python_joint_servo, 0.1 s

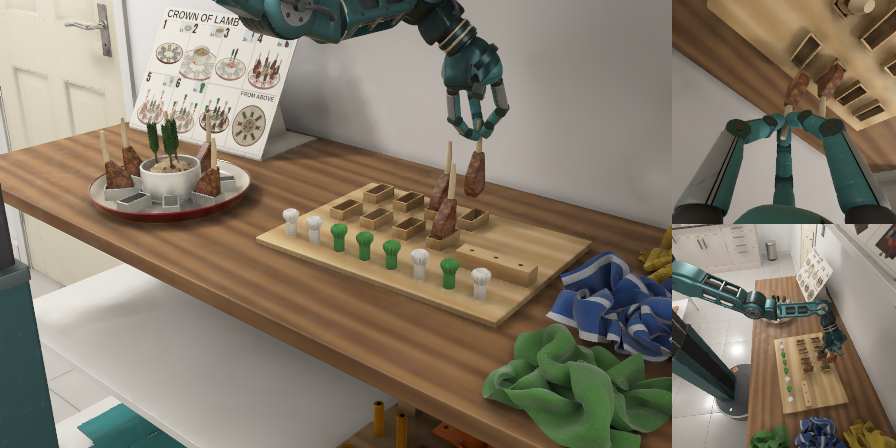R joints 9 52 42 -40 -66 -95, 711 -158 1025, 32 -2 -95, -17 98 -7, 3, tips 0 -8 152, 9 5 152, -10 6 153. Torso joints 808. Base. Camera -402 -833 1415, 68 61 -40, 66 -75 -1
arm.servo_j([0.151, 0.902, 0.727, -0.695, -1.157, -1.652])
arm.gripper.move(0.003)
arm.move_thumb(0.000, -0.008, 0.152)
arm.move_index(0.009, 0.005, 0.152)
arm.move_middle(-0.010, 0.006, 0.153)
torso.move(0.808)
base.move(0.000, 0.000, 0.000)

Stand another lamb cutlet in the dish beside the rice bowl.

arm.servo_j([0.065, 0.935, 0.660, -0.771, -1.226, -1.415])
arm.gripper.move(0.002)
arm.move_thumb(0.000, 0.007, 0.144)
arm.move_index(-0.009, -0.005, 0.139)
arm.move_middle(0.011, -0.006, 0.139)
